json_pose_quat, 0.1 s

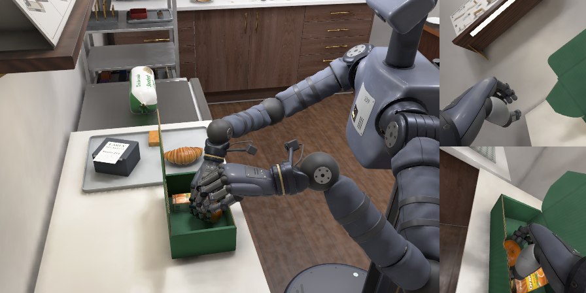R 541 151 39, 0 0 -100, 31 95 0, 69, tips 15 4 125, 21 89 125, 4 88 126, -13 89 122, -28 91 109. L 534 427 298, 64 4 -77, -76 -6 -64, 22, tips 15 -28 125, 21 -65 125, 4 -65 125, -12 -66 122, -28 -68 109. Base. Camera 498 1046 833, 2 -84 -54, -100 -3 1
{"right": {"position": [0.541, 0.151, 0.039], "rotation": [0.000, -0.158, -0.987, -0.002], "gripper": 0.069, "thumb": [0.015, 0.004, 0.125], "index": [0.021, 0.089, 0.125], "middle": [0.004, 0.088, 0.126], "ring": [-0.013, 0.089, 0.122], "little": [-0.028, 0.091, 0.109]}, "left": {"position": [0.534, 0.427, 0.298], "rotation": [0.249, -0.688, 0.640, -0.234], "gripper": 0.022, "thumb": [0.015, -0.028, 0.125], "index": [0.021, -0.065, 0.125], "middle": [0.004, -0.065, 0.125], "ring": [-0.012, -0.066, 0.122], "little": [-0.028, -0.068, 0.109]}, "base": [0.000, 0.000, 0.000]}

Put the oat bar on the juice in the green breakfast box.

{"right": {"position": [0.542, 0.151, 0.077], "gripper": 0.070, "thumb": [0.015, 0.005, 0.125]}, "left": {"thumb": [0.015, -0.029, 0.124], "middle": [0.004, -0.066, 0.125]}}
